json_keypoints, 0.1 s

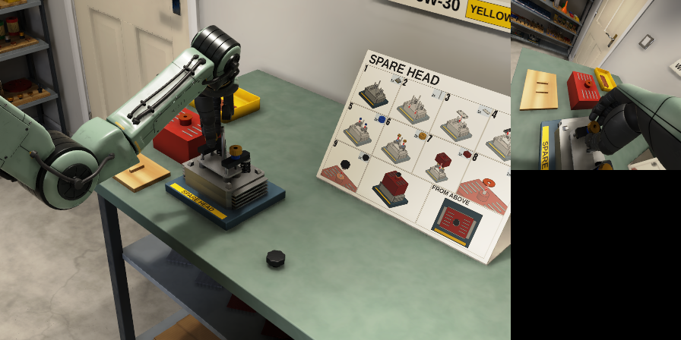R 724 18 138, 0 -1 -100, 77 63 0, 26, tips 19 33 149, 31 78 150, 8 79 150, -13 48 80. Base. Camera -168 -759 785, 68 51 -53, 59 -80 0
{"arm": {"points": [724.0, 18.9, 258.3, 706.5, 3.7, 138.4, 742.4, 33.0, 138.3], "thumb": [19.4, 33.2, 148.9], "index": [30.6, 78.2, 150.1], "middle": [8.0, 79.1, 150.2], "ring": [-13.2, 48.4, 79.7]}, "base": [0.0, 0.0, 0.000]}

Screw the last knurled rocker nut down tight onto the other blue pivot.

{"arm": {"points": [724.8, 17.1, 259.2, 711.9, 1.1, 139.2, 737.8, 34.0, 139.3], "thumb": [19.4, 35.2, 148.9], "index": [30.6, 77.2, 150.1], "middle": [8.0, 78.1, 150.2], "ring": [-13.2, 48.6, 80.3]}}
